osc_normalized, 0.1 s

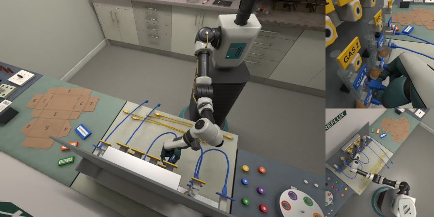R 694 -392 1024, 60 -21 -77, -33 -94 0, 2, tips 15 35 124, 16 60 125, 6 45 63, -10 43 56, -22 42 51. Base. Camera 860 -385 1679, -57 -5 -82, -3 100 -4

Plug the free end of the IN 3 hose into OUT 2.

[0.014, -0.002, -0.003, 0.000, 0.000, 0.000, 1.00, 0.000, 0.000, 0.000, 0.000, 0.000, 0.000, 0.000, 0.000, 0.000, 0.000, 0.000, 0.000, 0.000, 0.000, 0.000, 0.000, 0.000, 0.000]
